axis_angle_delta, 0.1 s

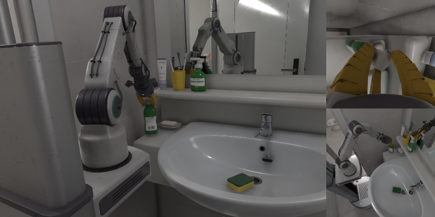R 606 191 1002, 61 21 -76, 72 25 65, 41. Camera -438 -497 1308, 83 49 -27, 49 -87 -6

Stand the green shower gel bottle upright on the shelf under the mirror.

position: -0.4 -0.1 3.8; rotation: -0.09 -0.96 -0.28 0.2; gripper: 2.7
